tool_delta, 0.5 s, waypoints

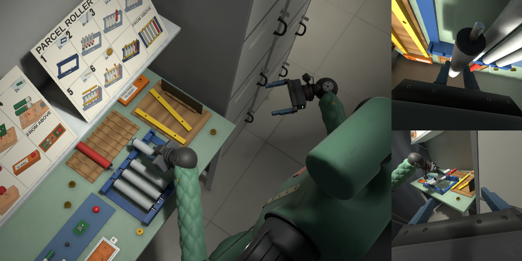R 370 1545 862, -97 19 -14, -14 2 99, 110. L -78 1632 665, -56 73 40, -58 0 -81, 31. Base. Camera 1742, 5 90 42, 100 -5 0

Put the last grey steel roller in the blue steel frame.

R500500500 L541507506500500500469 B500500500
